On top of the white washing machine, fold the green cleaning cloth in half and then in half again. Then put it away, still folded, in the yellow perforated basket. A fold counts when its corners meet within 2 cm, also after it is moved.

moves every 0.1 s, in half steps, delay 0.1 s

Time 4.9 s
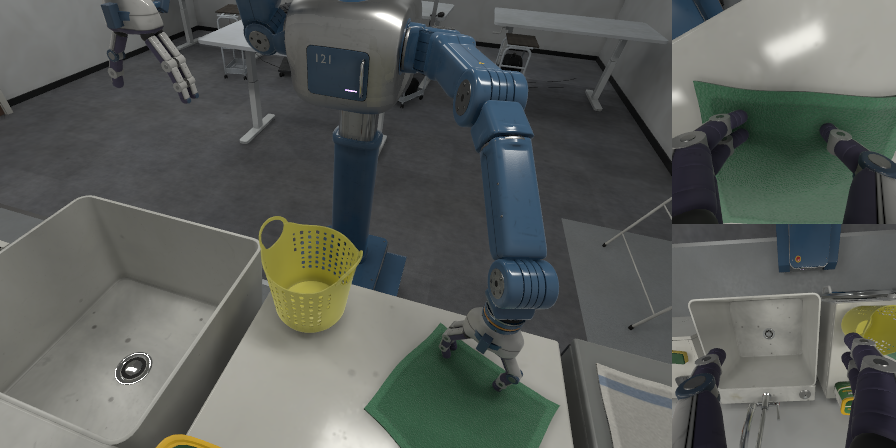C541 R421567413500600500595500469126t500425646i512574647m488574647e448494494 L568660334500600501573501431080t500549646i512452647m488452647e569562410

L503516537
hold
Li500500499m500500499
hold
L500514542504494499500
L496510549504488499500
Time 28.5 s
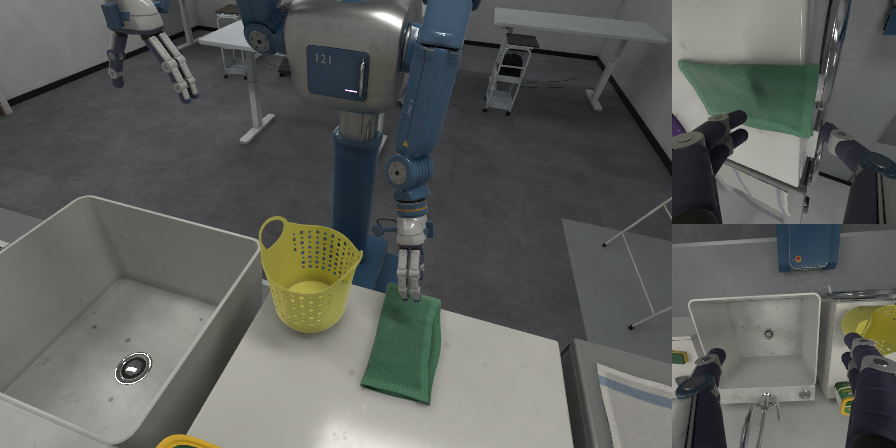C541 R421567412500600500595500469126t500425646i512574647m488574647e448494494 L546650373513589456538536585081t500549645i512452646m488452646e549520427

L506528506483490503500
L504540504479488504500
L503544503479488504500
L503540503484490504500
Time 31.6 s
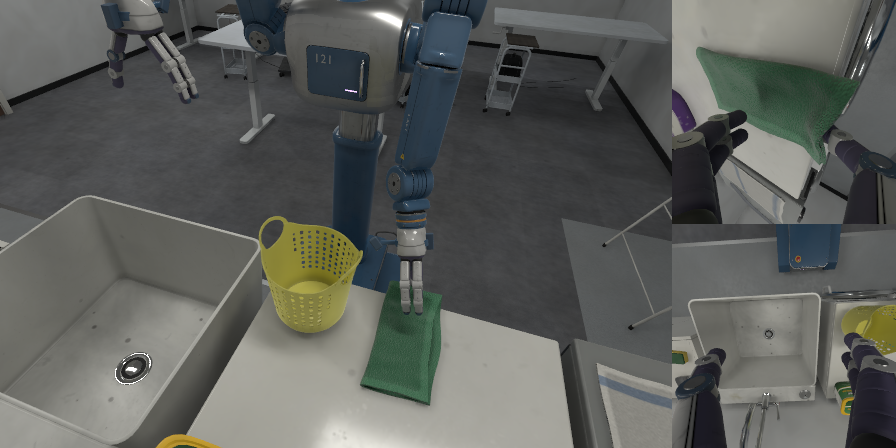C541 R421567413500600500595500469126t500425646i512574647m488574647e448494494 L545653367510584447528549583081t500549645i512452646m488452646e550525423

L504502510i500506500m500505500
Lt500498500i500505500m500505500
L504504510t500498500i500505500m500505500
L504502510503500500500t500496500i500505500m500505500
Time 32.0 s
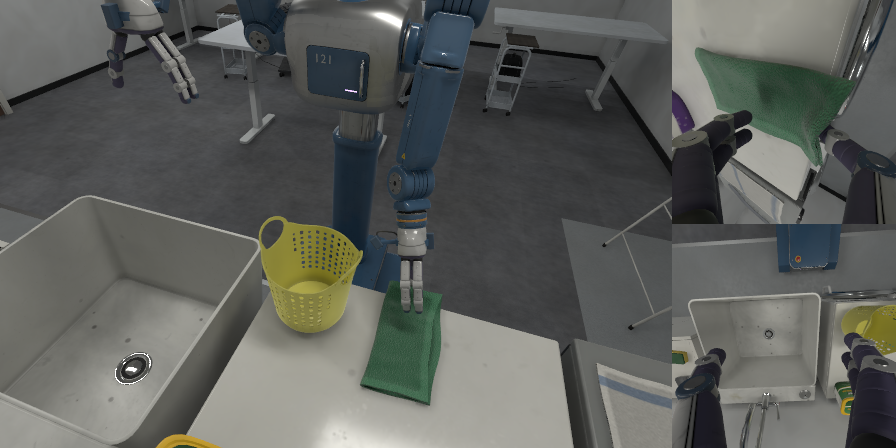C541 R421567413500600500595500469126t500425646i512574647m488574647e448494494 L545653367509584447527549583070t500545645i512458646m488457646e550525423

L506502511t500495500i500505500m500505500
L506502508501502501500t500495500i500505500m500505500
L506504511t500495500i500505500m500505500
L506502511501500501500t500495500i500505500m500505500
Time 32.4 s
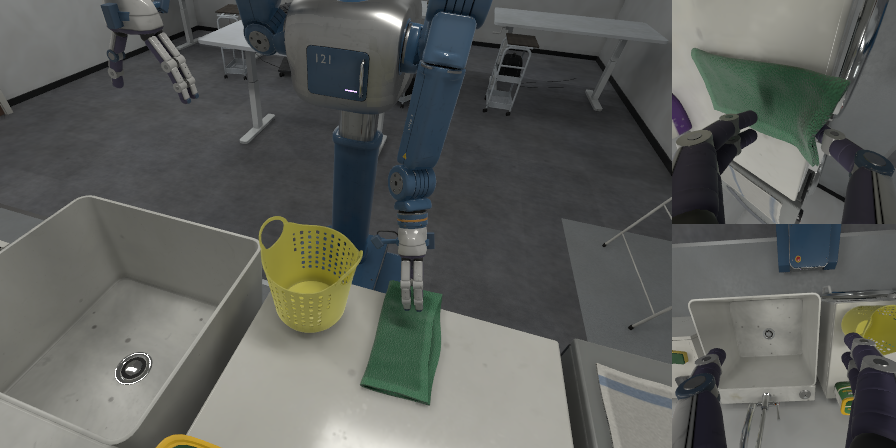C541 R421567413500600500595500469126t500425646i512574647m488574647e448494494 L545654368508585448528548583059t500540645i512464646m488463646e552525423

L504502510t500495500i500504500m500505500
L504502510503500500500t500495500i500504500m500505500
L504504510t500495500i500504500m500505500
L504502510t500495500i500504500m500505500
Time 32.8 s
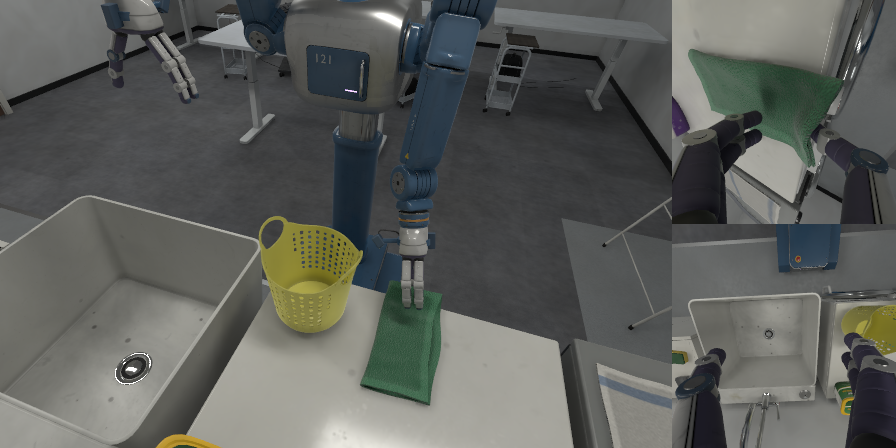C541 R421567413500600500595500469126t500425646i512574647m488574647e448494494 L546654369508586450527547584048t500534646i512469646m488468647e553525423

L504502510500502500500t500495500i500504500m500505500
L504502510501502501500t500495500i500504500m500505500
L506502508t500495500i500504500m500505500
L506502508t500495500i500504500m500505500
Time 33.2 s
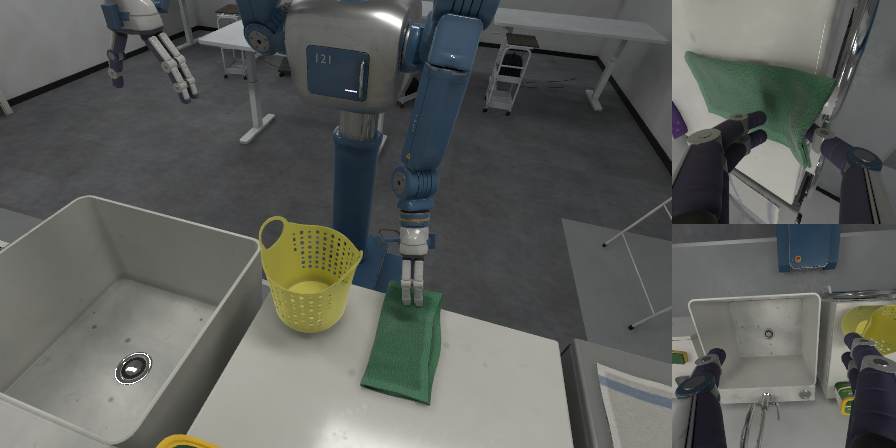C541 R421567413500600500595500469126t500425646i512574647m488574647e448494494 L546655370506587450528546584037t500528646i512474646m488474647e554525423

L506502508t500495500i500504500m500505500
L504502510503500500500t500495500i500504500m500505500
Lt500495500i500504500m500505500
L504502507t500495500i500504500m500505500
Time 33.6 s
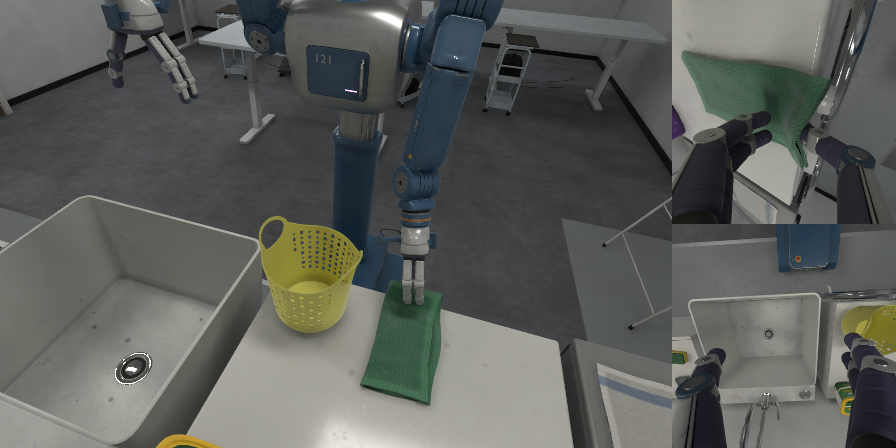C541 R421567413500600500595500469126t500425646i512574647m488574647e448494494 L546656371506587451528545585026t500522646i512478646m488480647e555525422

L504502507500500500500t500495500i500504500m500505500
L506502508t500495500i500504500m500505500
Lt500495500i500504500m500505500
L504502507500500500500t500495500i500504500m500505500
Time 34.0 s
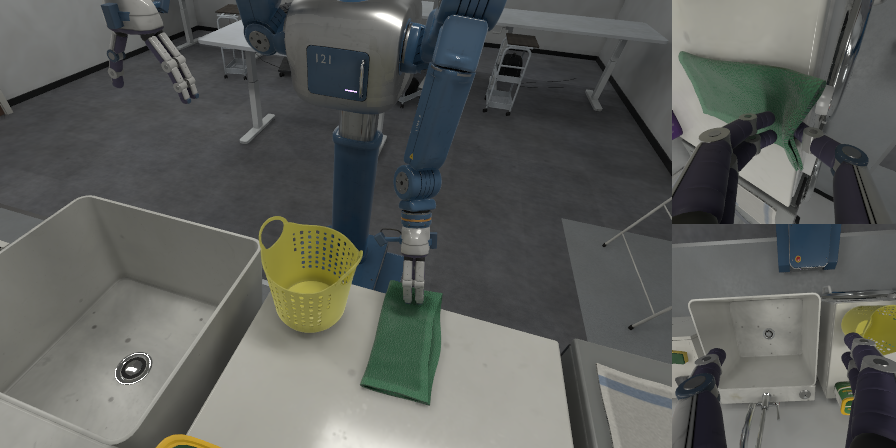C541 R421567413500600500595500469126t500425646i512574647m488574647e448494494 L546656371505587452528545585015t500516646i512483646m488486647e556525422

L503502508t500495500i500504500m500505500
Lt500495500i500504500m500505500
L504500507500502500500t500495500i500504501m500505500
Lt500494500i500504501m500506500
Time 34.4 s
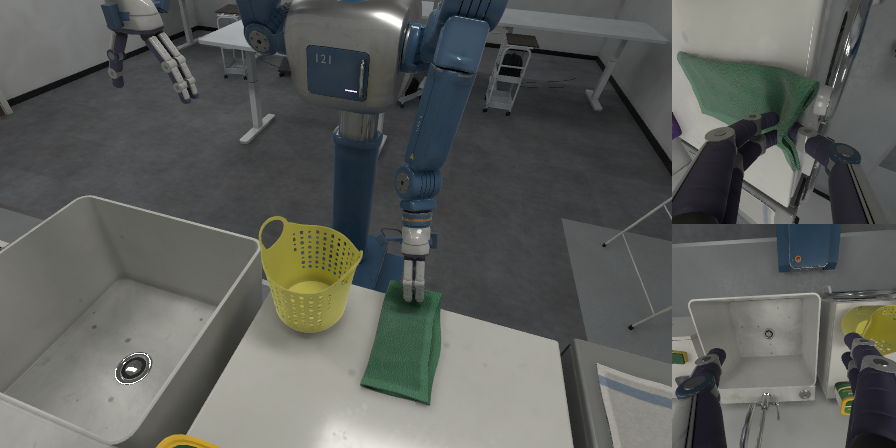C541 R421567413500600500595500469126t500425646i512574647m488574647e448494494 L546656372505588452528545585005t500511646i512487646m488491647e556526422

Lt500494499i500505500m500507499
Lt500498499i500507499m500508499
L504500504501498499500i500507499m500504498
L506496503508498494500i500507499
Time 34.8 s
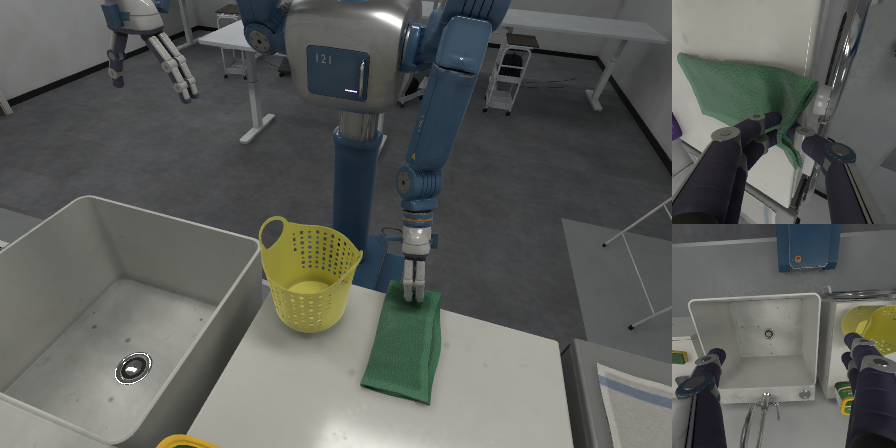C541 R421567413500600500595500469126t500425646i512574647m488574647e448494494 L547656372504588452528545585002t500510647i512490648m488492649e557526422

L504490499516498490500i500507499
L501486496518498490500t500496498i500503498m500504498
L500486494517498492500t500491496i500506497m500508497
L499486493516500493500t500486493i500510495m500511495
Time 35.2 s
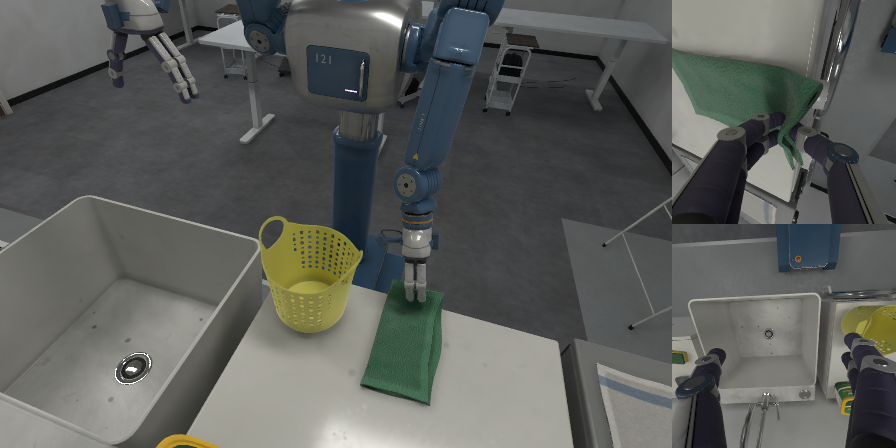C541 R421567413500600500595500469126t500425646i512574647m488574647e448494494 L547654370510591461529535589001t500512647i512493648m488493648e555524423

L500488492514500494500t500483492i500512494m500513494
L503488492516500496500
L503482483520500497500
L499472470523500503500
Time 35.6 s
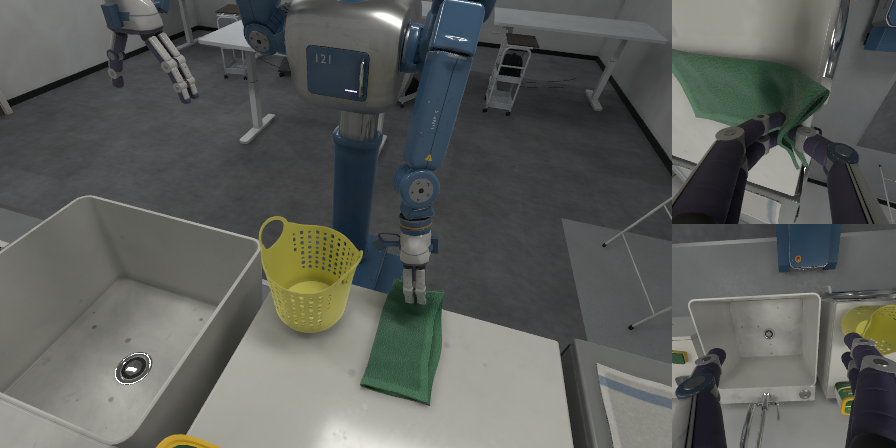C541 R421567413500600500595500469126t500425646i512574647m488574647e448494494 L546651366514595471530524592000t500511646i512494647m488494647e553523424

L492468458527500507500i500511495
L487472448527500510500
L485482442524498507500
L483490441518498504500
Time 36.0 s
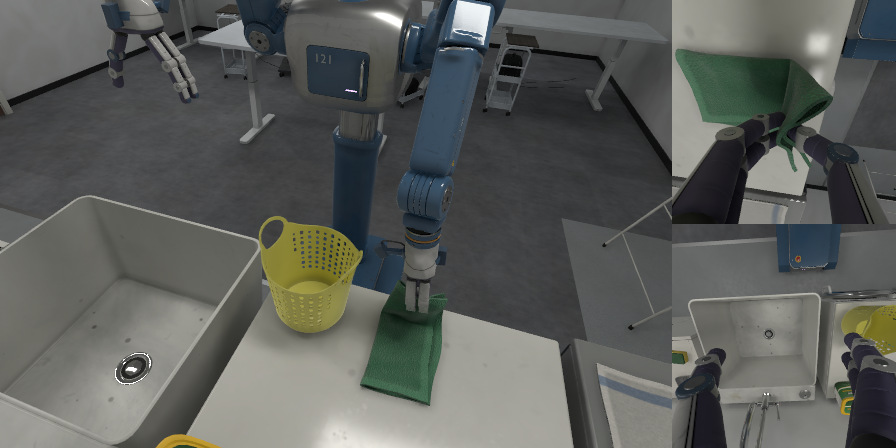C541 R421567413500600500595500469126t500425646i512574647m488574647e448494494 L544645357510599488529508595000t500511646i512494647m488494647e555527422

L482494442511498503500
L483500446507498501500
L486514460506498500500
L487528476507498499500
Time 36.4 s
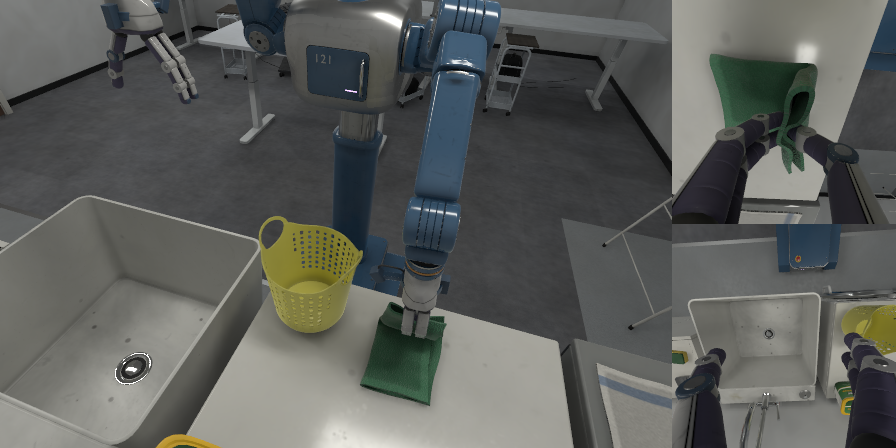C541 R421567412500600500595500469126t500425646i512574647m488574647e448494494 L540645344508600499528499596000t500511646i512494647m488494647e552540415

L490532484504498499500
L493534496500498500500
L497532506497498500500
L500530514497500500500
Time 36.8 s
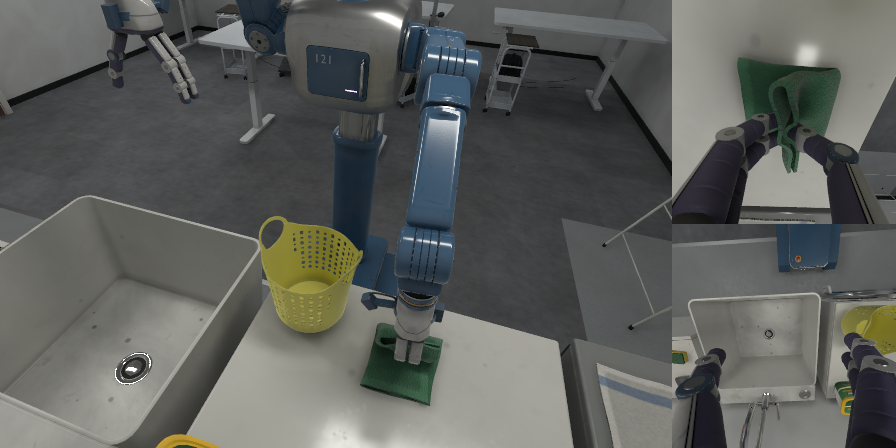C541 R421567412500600500595500469126t500425646i512574647m488574647e448494494 L536649334507600499527499596000t500511646i512494647m488494647e549556412

L506526525500500500500
L508522537
hold
L511516542
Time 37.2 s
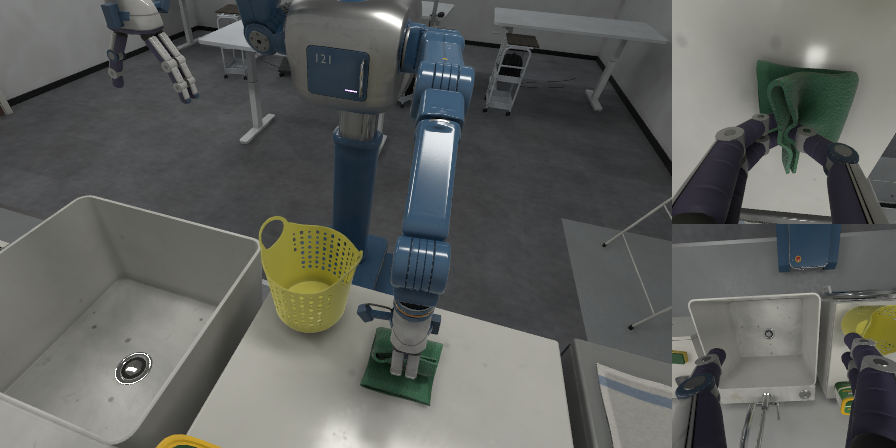C541 R421567413500600500595500469126t500425646i512574647m488574647e448494494 L535651330506600495526504596000t500511646i512494647m488494647e548561411

hold
hold
hold
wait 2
L510516550
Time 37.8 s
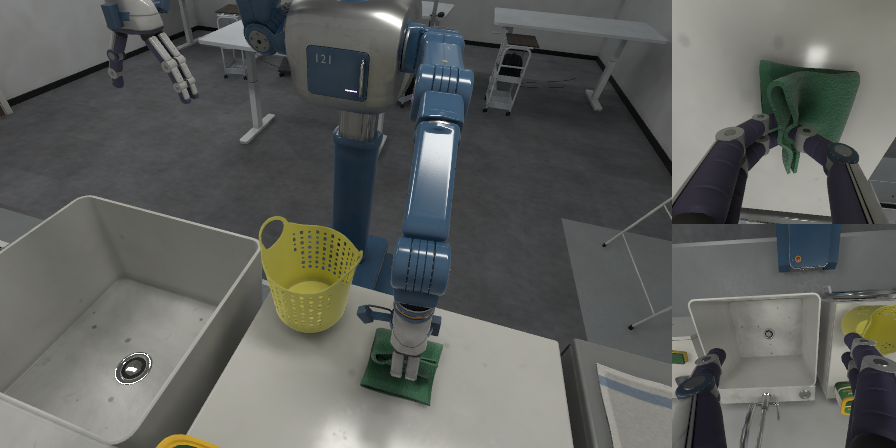C541 R421567413500600500595500469126t500425646i512574647m488574647e448494494 L534651329506600494526504596000t500511646i512494647m488494647e548562411

hold
hold
hold
hold
L521560581514500497500
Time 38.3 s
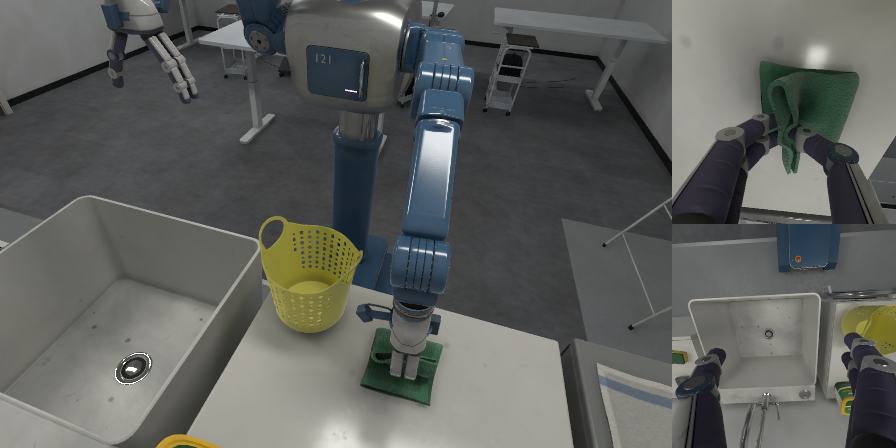C541 R421567413500600500595500469126t500425646i512574647m488574647e448494494 L534650330506600494526504596000t500511646i512494647m488494647e548561411

L518550561501498501500
L508510514486496506500
L506498500484496507500
L511518514493498504500
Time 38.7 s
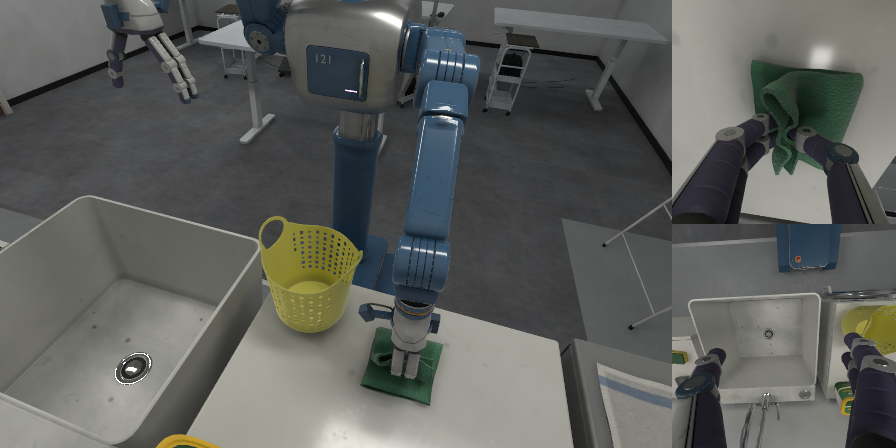C541 R421567413500600500595500469126t500425646i512574647m488574647e448494494 L535653330504599488525510596000t500511646i512494647m488494647e549556412

L516528521497498503500
L517526520499498501500
L518522521500498500500
L520518523
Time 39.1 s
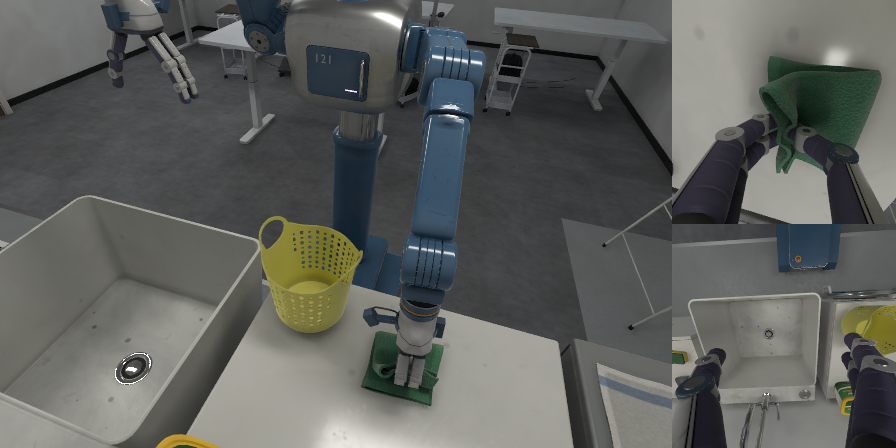C541 R421567413500600500595500469126t500425646i512574647m488574647e448494494 L536654327501598481523518596000t500510646i512494647m488494647e551555412

hold
L511516531
hold
hold
hold
